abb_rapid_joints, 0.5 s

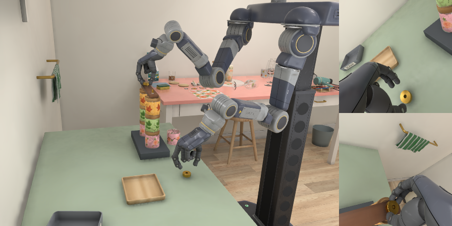R joints -35 56 12 73 -47 -107 48, 579 -64 1074, 0 0 -100, 72 -70 0, 22, tips 15 28 124, 24 64 125, 7 65 124, -10 42 57, -22 42 51. L joints -10 12 28 95 7 -70 -21, 504 269 853, 0 0 -100, -100 3 0, 41, tips 15 -19 124, 24 -75 125, 6 -75 125, -10 -41 66, -22 -39 60. Torso joints 643. Base. Camera 837 1118 1344, -28 -91 -32, -96 28 3
T_ROB_R: MoveAbsJ [-34.9,56.4,12.1,73.4,-47.1,-106.9,47.6], vmax, fine, tool0;
T_ROB_R: g_MoveTo 21.5;
T_ROB_R: Set_thumb [14.9,27.8,123.8];
T_ROB_R: Set_index [24.2,63.5,125.0];
T_ROB_R: Set_middle [6.6,65.3,124.4];
T_ROB_R: Set_ring [-10.3,41.7,56.6];
T_ROB_R: Set_little [-21.7,41.5,51.5];
T_ROB_L: MoveAbsJ [-10.4,11.6,28.3,94.7,7.3,-70.3,-21.0], vmax, fine, tool0;
T_ROB_L: g_MoveTo 41.4;
T_ROB_L: Set_thumb [14.7,-18.6,124.4];
T_ROB_L: Set_index [23.8,-74.9,125.1];
T_ROB_L: Set_middle [5.9,-75.1,125.3];
T_ROB_L: Set_ring [-10.3,-40.5,66.0];
T_ROB_L: Set_little [-21.7,-39.1,59.6];
Set_torso [642.6];
Set_base [0.0,0.0,0.0];

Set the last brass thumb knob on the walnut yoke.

T_ROB_R: MoveAbsJ [-42.9,64.1,27.3,62.3,-66.9,-107.0,62.6], vmax, fine, tool0;
T_ROB_R: g_MoveTo 25.0;
T_ROB_R: Set_thumb [14.8,25.5,124.2];
T_ROB_R: Set_index [24.2,65.8,125.0];
T_ROB_R: Set_middle [6.7,67.6,124.5];
T_ROB_R: Set_ring [-10.1,41.3,56.2];
T_ROB_R: Set_little [-21.0,40.7,52.1];
T_ROB_L: MoveAbsJ [-10.4,11.5,28.3,95.0,7.4,-70.4,-21.0], vmax, fine, tool0;
T_ROB_L: g_MoveTo 42.0;
T_ROB_L: Set_thumb [15.0,-18.7,124.4];
T_ROB_L: Set_middle [5.9,-75.0,125.5];
T_ROB_L: Set_ring [-10.3,-40.5,66.1];
T_ROB_L: Set_little [-21.5,-38.7,59.7];
Set_base [-0.1,0.0,0.0];
